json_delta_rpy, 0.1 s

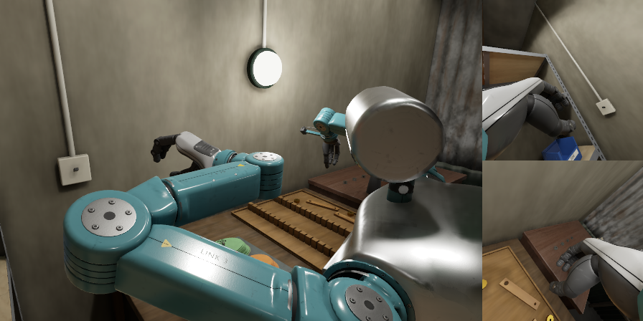R 465 -683 195, 0 -2 -100, -4 -100 2, 33, tips 14 23 124, 24 71 125, 6 71 125. L 505 125 393, 83 5 -55, -53 -25 -81, 31, tips 15 -24 124, 24 -70 125, 6 -70 125. Base. Camera -5 571 614, 56 -77 -30, -81 -59 0

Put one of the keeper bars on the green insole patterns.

{"right": {"position": {"x": 1.9, "y": 0.9, "z": -21.1}}}
